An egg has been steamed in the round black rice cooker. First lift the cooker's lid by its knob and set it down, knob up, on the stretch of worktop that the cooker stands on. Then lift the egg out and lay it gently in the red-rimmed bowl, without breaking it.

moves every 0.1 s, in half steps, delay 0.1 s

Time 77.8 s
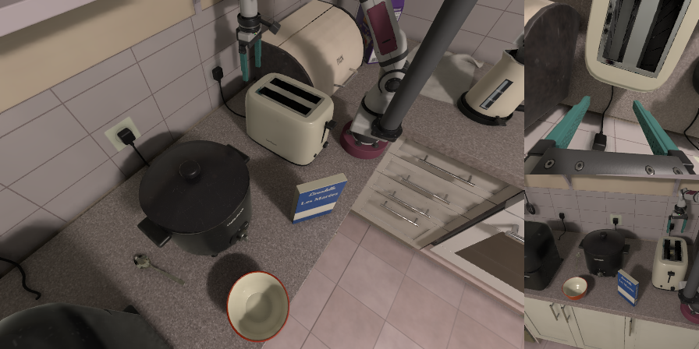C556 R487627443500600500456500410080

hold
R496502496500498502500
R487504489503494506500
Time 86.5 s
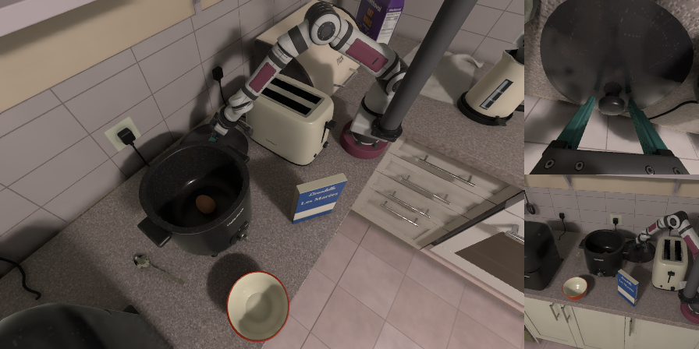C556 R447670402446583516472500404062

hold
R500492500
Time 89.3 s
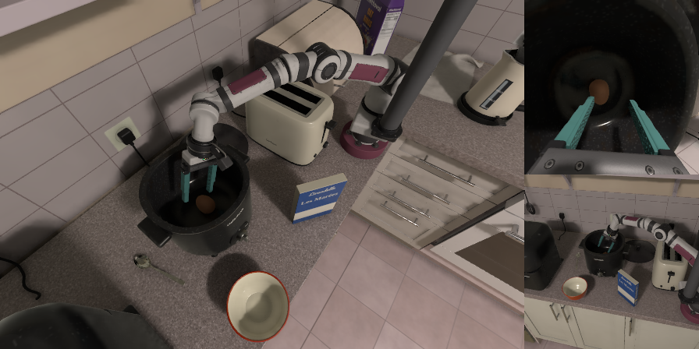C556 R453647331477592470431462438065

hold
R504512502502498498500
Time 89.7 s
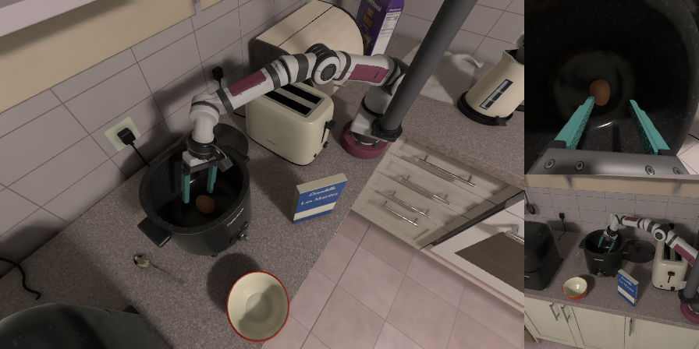C556 R453648331478593470431463438065

R512554503501494492500
R508556499501496494500
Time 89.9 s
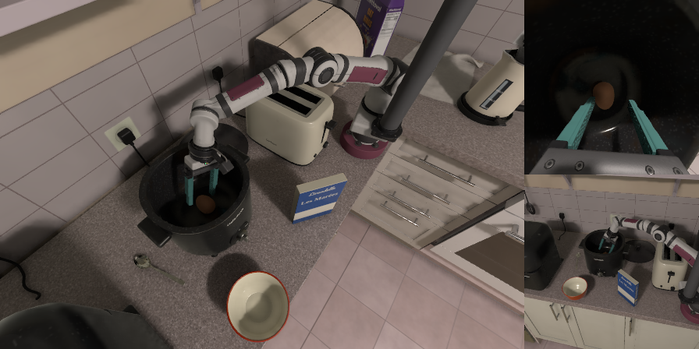C556 R455653332481594470431466437062

R502546496502498496497
R500534496
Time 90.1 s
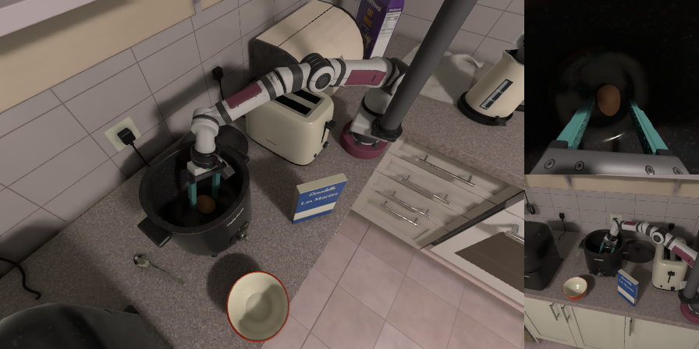C556 R455659332484594470431468436059

R500526498502500498500
R500514498
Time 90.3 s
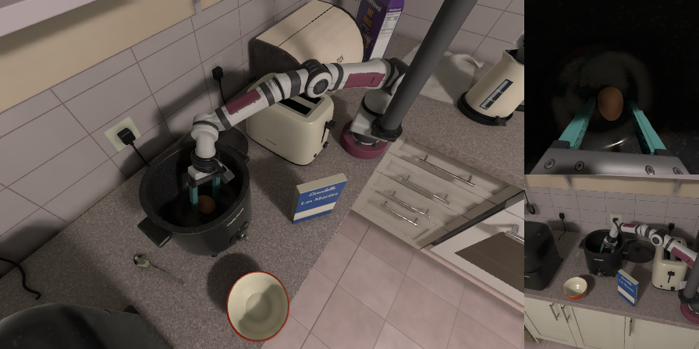C556 R455662331484594471431468435059

hold
hold
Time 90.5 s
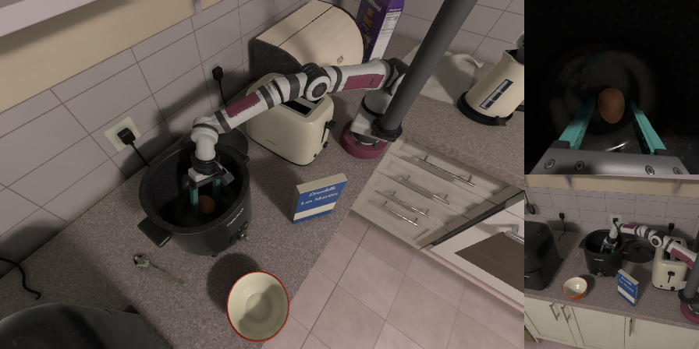C556 R455663331485595471430469435059

R500500500500500500497
hold
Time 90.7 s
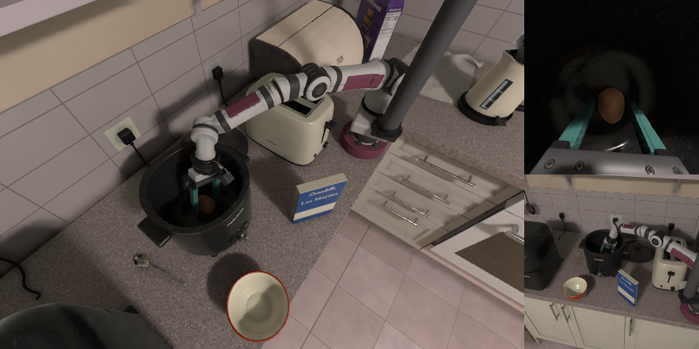C556 R455663331485595471430469435059

hold
R500500500500500500497
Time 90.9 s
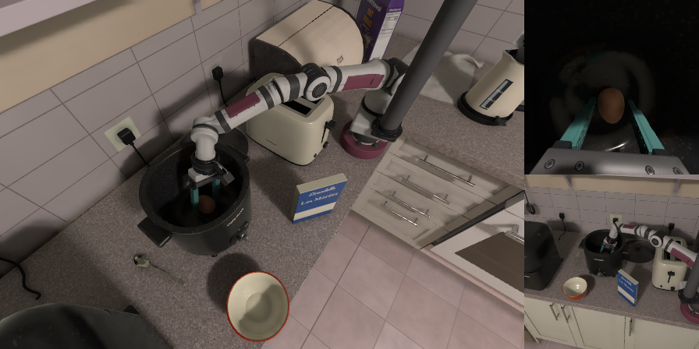C556 R455663331485595471430469435056

hold
R500500500500500500497
